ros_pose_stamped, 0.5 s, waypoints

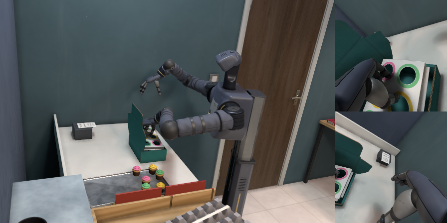R 466 -308 316, 0 0 -100, 100 0 0, 96, tips 15 -12 123, 21 106 124, 4 106 125, -13 107 122, -28 104 102. L 484 -112 114, 12 -11 -99, -88 44 -15, 19, tips 14 -22 124, 15 -67 125, 6 -45 62, -10 -43 56, -22 -42 51. Base. Camera 567 1614 932, -11 -93 -36, -99 8 10
right_pose: {position: {x: 0.4665, y: -0.3082, z: 0.3156}, orientation: {x: -0.707, y: -0.707, z: 0.001, w: 0.000}}
right_gripper: {position: 0.0960}
right_thumb: {thumb_x: 0.0149, thumb_y: -0.0120, thumb_z: 0.1231}
right_index: {index_x: 0.0211, index_y: 0.1056, index_z: 0.1242}
right_middle: {middle_x: 0.0039, middle_y: 0.1063, middle_z: 0.1253}
right_ring: {ring_x: -0.0125, ring_y: 0.1067, ring_z: 0.1216}
right_little: {little_x: -0.0282, little_y: 0.1044, little_z: 0.1022}
left_pose: {position: {x: 0.4839, y: -0.1122, z: 0.1140}, orientation: {x: -0.523, y: 0.848, z: -0.077, w: 0.023}}
left_gripper: {position: 0.0191}
left_thumb: {thumb_x: 0.0142, thumb_y: -0.0220, thumb_z: 0.1240}
left_index: {index_x: 0.0150, index_y: -0.0672, index_z: 0.1253}
left_middle: {middle_x: 0.0063, middle_y: -0.0450, middle_z: 0.0624}
left_ring: {ring_x: -0.0104, ring_y: -0.0432, ring_z: 0.0557}
left_little: {little_x: -0.0220, little_y: -0.0419, little_z: 0.0511}
base: {forward: 0.0000, left: 0.0000, turn_left: 0.000}

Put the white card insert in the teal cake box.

right_pose: {position: {x: 0.4662, y: -0.3082, z: 0.3159}, orientation: {x: -0.707, y: -0.707, z: 0.000, w: 0.000}}
left_pose: {position: {x: 0.4844, y: -0.1127, z: 0.0747}, orientation: {x: -0.523, y: 0.849, z: -0.073, w: 0.025}}
left_gripper: {position: 0.0041}
left_thumb: {thumb_x: 0.0149, thumb_y: -0.0329, thumb_z: 0.1220}
left_index: {index_x: 0.0164, index_y: -0.0576, index_z: 0.1229}
left_middle: {middle_x: 0.0063, middle_y: -0.0450, middle_z: 0.0623}
left_ring: {ring_x: -0.0107, ring_y: -0.0435, ring_z: 0.0555}
left_little: {little_x: -0.0214, little_y: -0.0411, little_z: 0.0513}
base: {forward: -0.0002, left: 0.0000, turn_left: -0.001}
